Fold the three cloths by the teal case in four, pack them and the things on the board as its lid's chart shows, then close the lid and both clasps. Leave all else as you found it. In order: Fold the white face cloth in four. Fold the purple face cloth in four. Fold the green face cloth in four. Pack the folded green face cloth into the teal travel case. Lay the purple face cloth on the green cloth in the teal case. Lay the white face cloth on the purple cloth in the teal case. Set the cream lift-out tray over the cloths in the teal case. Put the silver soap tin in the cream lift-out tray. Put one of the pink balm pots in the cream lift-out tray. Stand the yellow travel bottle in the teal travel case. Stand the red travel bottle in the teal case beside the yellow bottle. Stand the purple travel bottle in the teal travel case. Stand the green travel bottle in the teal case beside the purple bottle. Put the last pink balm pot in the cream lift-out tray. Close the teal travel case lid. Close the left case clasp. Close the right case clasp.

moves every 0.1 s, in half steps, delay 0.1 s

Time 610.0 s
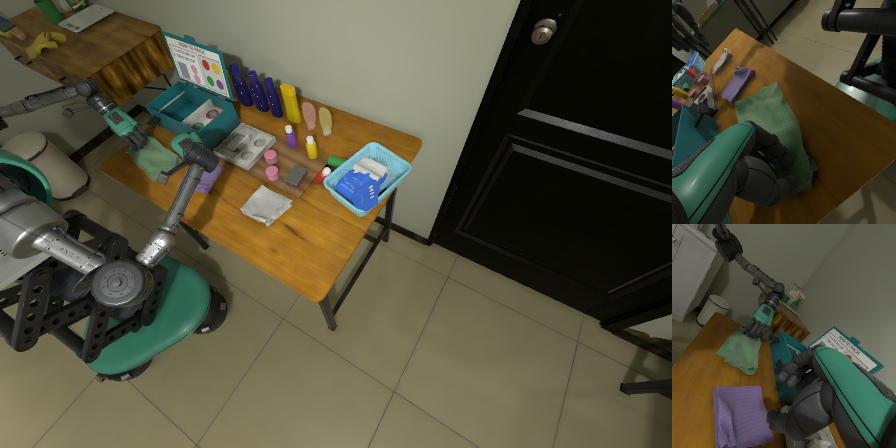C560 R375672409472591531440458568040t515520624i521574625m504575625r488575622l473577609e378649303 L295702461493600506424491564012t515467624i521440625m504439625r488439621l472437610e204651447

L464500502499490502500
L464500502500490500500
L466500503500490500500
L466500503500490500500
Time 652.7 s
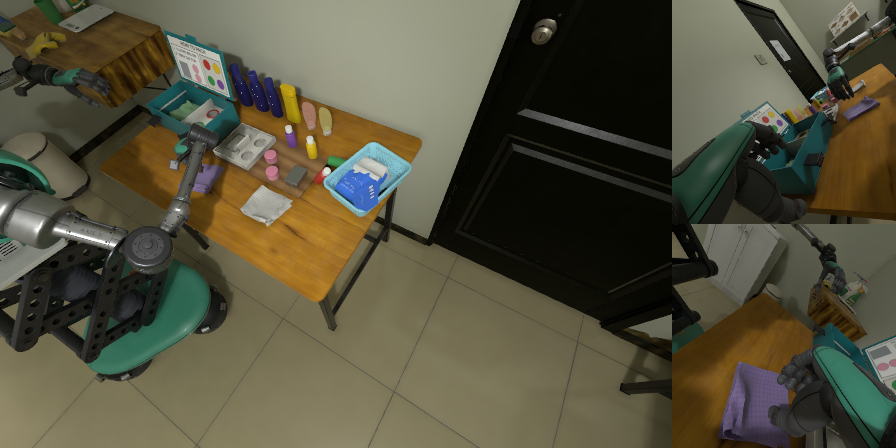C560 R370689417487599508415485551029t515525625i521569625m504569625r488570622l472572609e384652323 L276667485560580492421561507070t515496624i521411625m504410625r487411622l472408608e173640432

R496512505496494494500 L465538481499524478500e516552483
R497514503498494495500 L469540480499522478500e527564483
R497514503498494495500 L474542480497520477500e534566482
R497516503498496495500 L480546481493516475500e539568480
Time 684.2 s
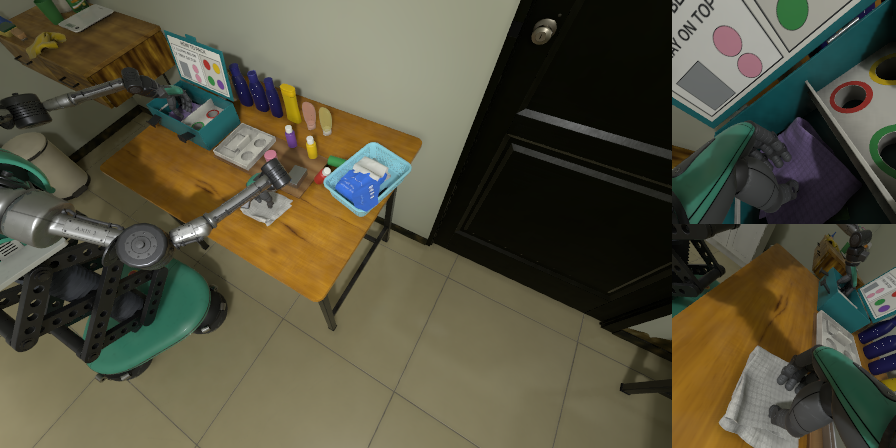C560 R429699386500600500422500563028t515526624i521568625m504568626r488569622l472570609e388644321 L337698500499600498451498413024t515473624i521433625m504434625r487433622l472431609e244649449

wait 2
L500500500
L501502498
hold
L500502500
L500502500
hold
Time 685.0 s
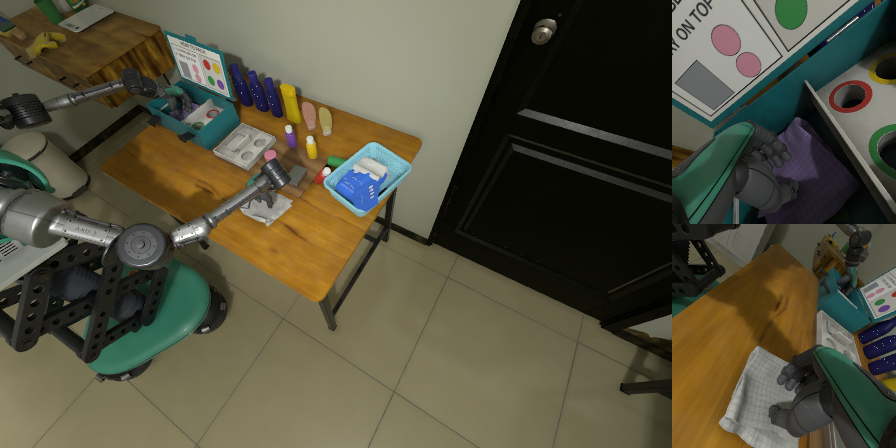C560 R429699386500600500422500563028t515526624i521568625m504568626r488569622l472570609e388644321 L337699500499600498451498413024t515473624i521433625m504434625r487433622l472431609e244649449

L498502499
hold
hold
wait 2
L501502503
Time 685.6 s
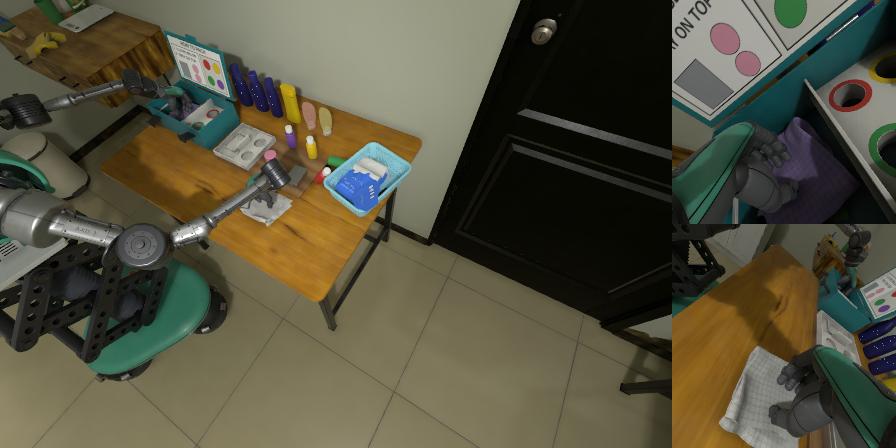C560 R429699386500600500422500563028t515526624i521568625m504568626r488569622l472570609e388644321 L337699500499600498451498413024t515473624i521433625m504434625r487433622l472431609e244650449

L502502505500504500500i500501500
L503500508500506500500
L502500510500506500500
L502502510500504500500t500500501
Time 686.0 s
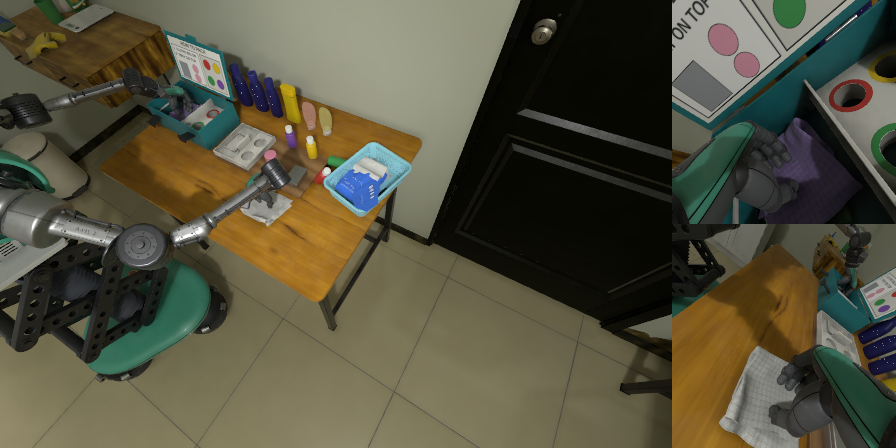C560 R429699386500600500422500563028t515526624i521568625m504568626r488569622l472570609e388644321 L337699501499600498449498414023t515473624i521435625m504434625r487433622l472431609e245649449

L501502509501504498500i501499501
L501500507501506498500i501498501m499499501
L501500507500506500500m499498501
L501500507i500497501
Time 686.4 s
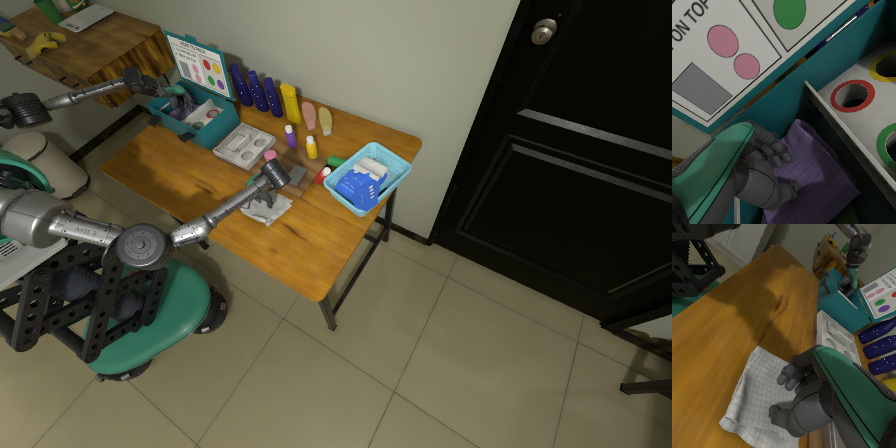C560 R429699386500600500422500563028t515526624i521568625m504568626r488569622l472570609e388644321 L337699503499600499445498416023t515473625i521435625m504434625r487433622l472431609e245649449

hold
Lt500500499
L500502500i500497500
Lm501499500
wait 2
Li499497500
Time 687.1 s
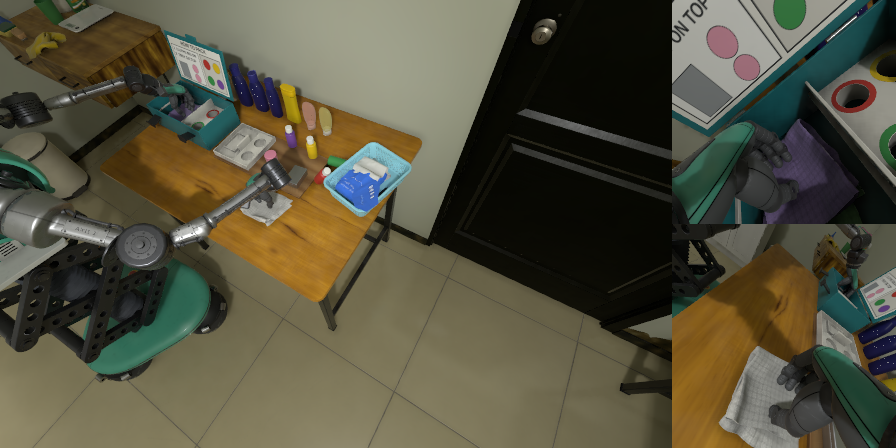C560 R429699386500600500422500563028t515526624i521568625m504568626r488569622l472570609e388644321 L338699503499600499445498417025t515473624i520433625m504434625r487433622l472431609e246648449

hold
Lm500499500
hold
Lt500499500r500502500l500502500
Lt500495499i500501500m500501500r500505500l500505500
Lt501491498i500504499m500502499
Lt501491498m500503499
Lt500495499m500502500
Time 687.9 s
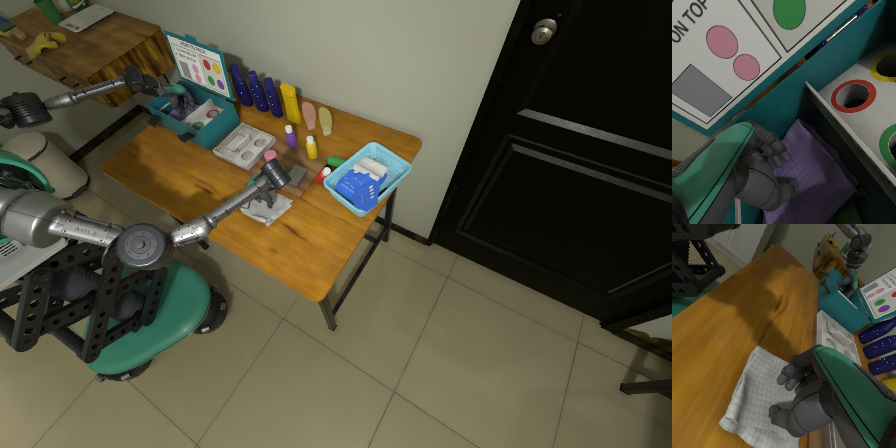C560 R429699386500600500422500563028t515526624i521568625m504568626r488569622l472570609e388644321 L338699503499600499445498417020t515469623i520434625m504434625r487437622l472435609e246649449

Lt500499500r500501500
Lt499502501i500500501r500501500l501501500
Lt500503501r500502500
L500500500498502499500t500504501l500502500
L501502503498506499500r500502500
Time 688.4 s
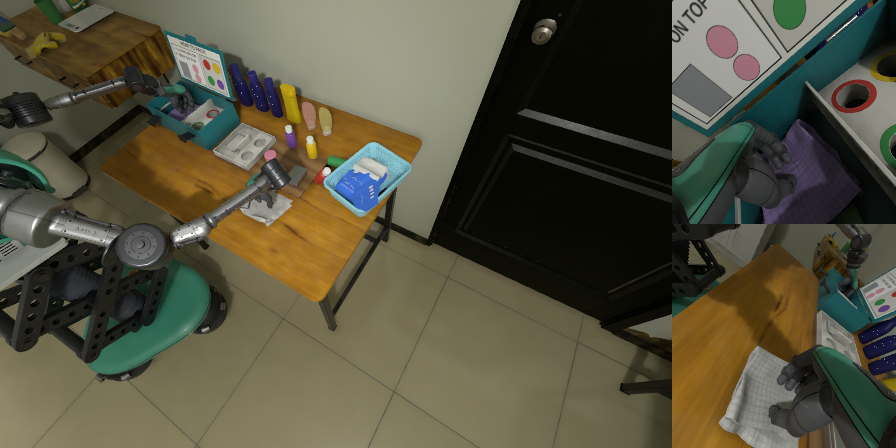C560 R429699386500600500422500563028t515526624i521568625m504568626r488569622l472570609e388644321 L338699504499600499445498417015t515466623i520436625m504436625r487439622l473437609e246648449

L500502504500510500500
L501500503500510500500
L501502503500510500500
L500502504500510500500t499501501
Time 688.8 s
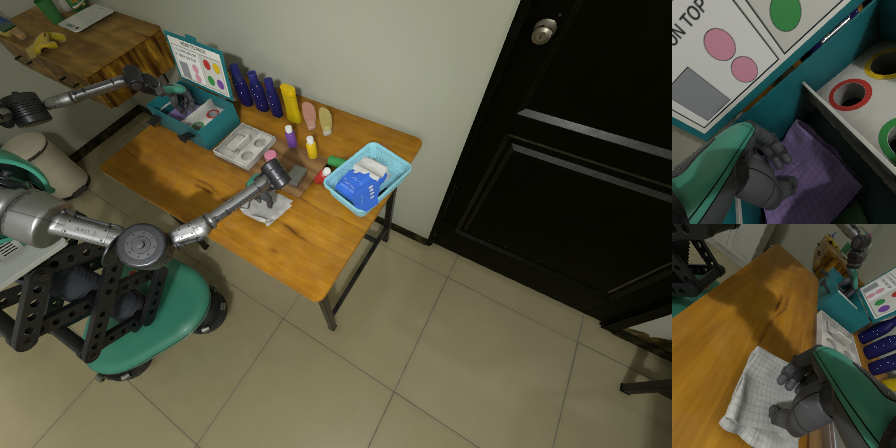C560 R429699386500600500422500563028t515526624i521568625m504568626r488569622l472570609e388644321 L338699504499600498439498420016t516468624i520437625m504437624r487441622l472438609e245648449

L500502504500508500500i501498501
hold
L500502500500502500500i500499501m500500501r500501500l500501500
L500502500t500499500i500499500m500501501l500502500
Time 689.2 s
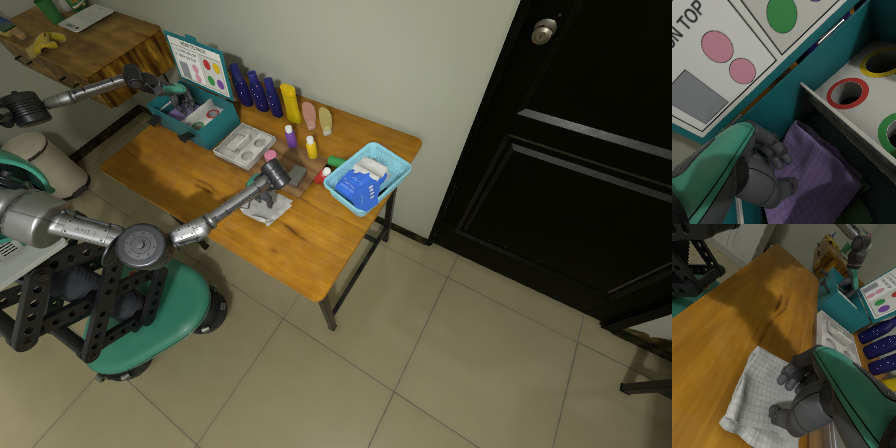C560 R429699386500600500422500563028t515526624i521568625m504568626r488569622l472570609e388644321 L338699505499600498436498423017t515469625i521438625m504437625r487441621l472439609e245648449

hold
L500494500t500501500i500498500m500499500r500499500l500500501
L501480498t500507500i500492501m500493501r500491501l500492501
L499460497503500499500t500514500i500486501m500486501r500482501l500483501
R500500500 L498440495t500515500i500486500m500486500r500485500
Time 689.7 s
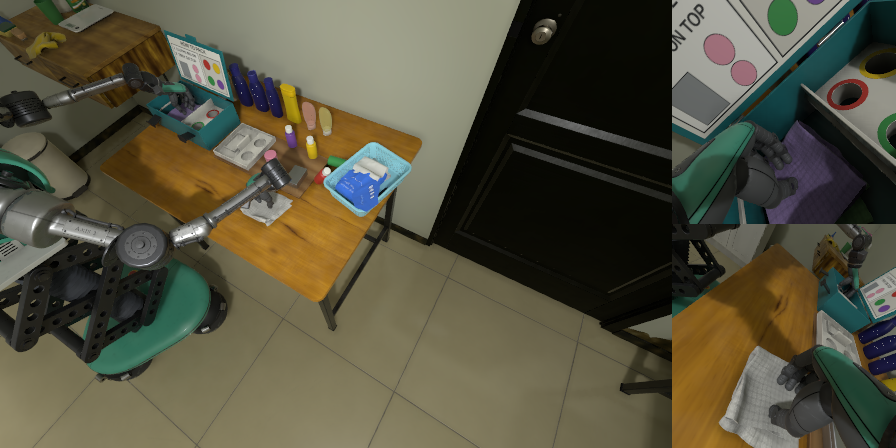C560 R429699386500600500422500563028t515526624i521568625m504568626r488569622l472570609e388644321 L338697505499600498436498424024t515473625i521433626m504434626r487437622l472435610e244647450

L494426493505502498500m500489500r500490499l501488499
L489418491506506496500r500493499l501493499
R500500500 L482420492504508495500m500498500
L476424490504508495500i500499500
